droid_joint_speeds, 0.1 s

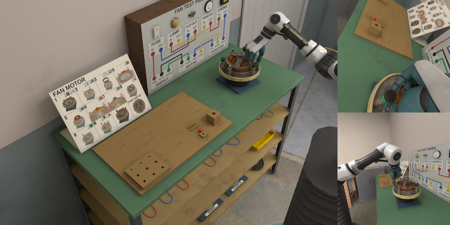R joints 39 51 75 77 -97 -54, 497 -493 157, 0 0 -100, 64 77 0, 10, tips 15 30 125, 15 66 125, 6 44 74, -10 40 66, -21 39 60. Torso joints 344. Base. Camera 212 905 1098, 36 -65 -67, -89 -45 -4

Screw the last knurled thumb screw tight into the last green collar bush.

[0.00, 0.00, 0.00, 0.00, 0.00, 0.00, 1.00, 0.011, 0.124, -0.061, 0.023, -0.118, -0.062, 0.000, 0.001, -0.009, 0.000, 0.000, -0.010, 0.010, -0.010, -0.010, 0.000, 0.000, 0.000, 0.00]
